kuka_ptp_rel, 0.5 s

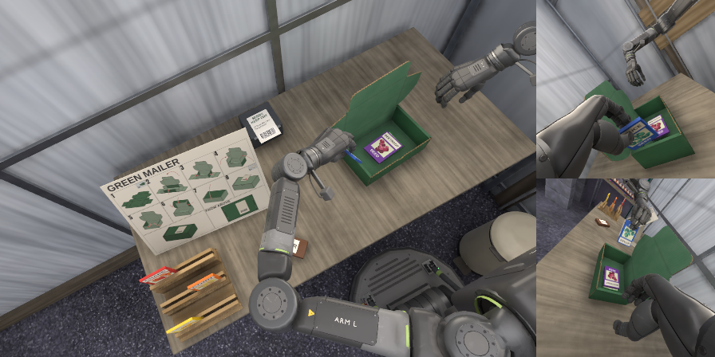R joints 80 57 -78 89 114 -64 -49, 491 -229 167, 1 7 -100, 27 96 7, 42, tips 15 19 125, 21 75 125, 4 75 125, -12 76 121, -27 78 109. L joints 78 55 -84 91 144 -45 -69, 496 131 192, 9 -49 -86, -21 84 -50, 3, tips 15 -35 124, 24 -53 125, 6 -53 125, -10 -43 56, -22 -42 51. Torso joints 342. Base. Camera 178 430 1008, 39 -8 -92, -44 -89 -11

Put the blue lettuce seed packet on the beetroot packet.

R: PTP_REL {A1 -0.14, A2 0.05, A3 -0.04, A4 0.09, A5 -0.04, A6 0.15, A7 -0.05}
R: GRIP(42.2)
L: PTP_REL {A1 -10.02, A2 -16.37, A3 7.24, A4 -8.57, A5 -2.65, A6 2.12, A7 -5.79}
L: GRIP(0.0)
SET_torso({t1 1.3})
